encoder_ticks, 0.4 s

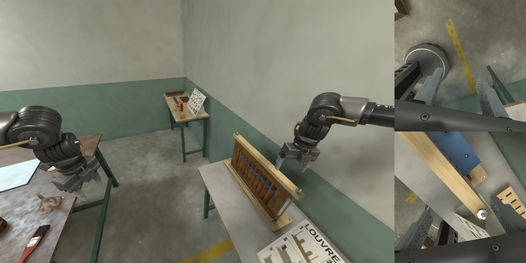R joints 121 57 -125 105 -78 14 147, 477 -451 384, 0 0 -100, -23 -97 0, 93. L joints 119 49 -121 118 -74 12 -133, 460 350 384, 0 0 -100, 94 -33 0, 54. Torso joints 942. Base. Camera 138 -9 837, 82 -9 -56, -11 -99 0
3422,2700,626,3237,1161,2203,3719,93,3400,2604,674,3391,1205,2189,531,54,942,0,0,2048

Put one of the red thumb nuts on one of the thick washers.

3424,2702,626,3241,1159,2202,3719,93,3401,2605,675,3395,1204,2188,533,54,942,0,0,1885
